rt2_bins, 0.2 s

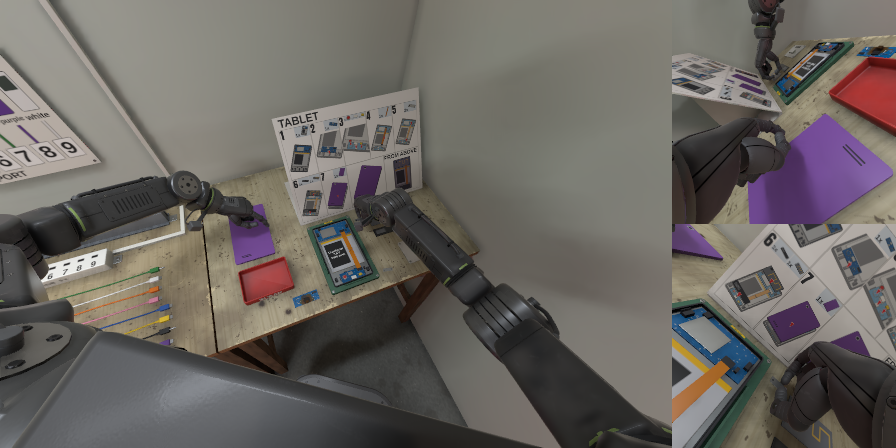R 589 48 19, 4 3 -100, 81 58 5, 0, tips 15 30 90, 15 48 92, 6 38 52, -8 35 47, -18 35 43. L 475 351 40, -2 -2 -100, -56 83 0, 0, tips 27 -65 80, 24 -92 102, 4 -34 54, -8 -32 50, -19 -31 46. Base. Head 13 54. Camera 125 18 641, 56 13 -82, 22 -97 0

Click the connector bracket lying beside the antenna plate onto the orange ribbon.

0 110 142 134 128 128 126 253 128 128 128 128 128 128 128 128 128 128 128 128 128 128 128 128 128 128 128 128 128 255 128 128 128 128 128 128 128 128 128 128 128 128 128 128 128 128 128 128 128 128
